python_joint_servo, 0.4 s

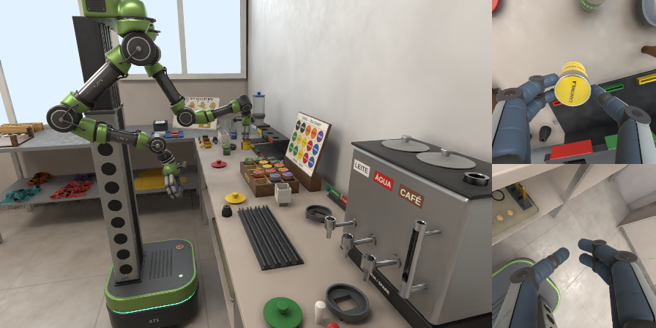R joints -4 -56 130 -3 -49 115, 175 -304 822, 14 -61 -78, -50 -72 48, 12, tips 0 -15 146, 12 14 147, -12 14 147. L joints -4 21 87 -38 -92 -116, 613 253 906, 0 0 -100, 39 92 0, 40, tips 0 28 145, 12 -29 147, -12 -29 147. Torso joints 659. Base. Camera 202 -1442 1358, 22 92 -34, 97 -23 0
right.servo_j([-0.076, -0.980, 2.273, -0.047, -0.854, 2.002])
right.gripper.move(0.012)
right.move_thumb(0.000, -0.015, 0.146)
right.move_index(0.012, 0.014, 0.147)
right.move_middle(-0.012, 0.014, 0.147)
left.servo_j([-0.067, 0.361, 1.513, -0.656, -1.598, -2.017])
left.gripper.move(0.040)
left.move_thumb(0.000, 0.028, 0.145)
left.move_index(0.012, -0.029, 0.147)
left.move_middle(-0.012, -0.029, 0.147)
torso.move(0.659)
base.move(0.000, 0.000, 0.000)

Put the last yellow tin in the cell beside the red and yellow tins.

right.servo_j([-0.076, -0.980, 2.273, -0.046, -0.854, 2.001])
right.move_thumb(0.000, -0.015, 0.145)
right.move_index(0.012, 0.013, 0.147)
left.servo_j([-0.223, 0.379, 1.637, -0.680, -1.738, -2.067])
left.gripper.move(0.025)
left.move_thumb(0.000, 0.013, 0.141)
left.move_index(0.012, -0.016, 0.144)
left.move_middle(-0.012, -0.016, 0.144)
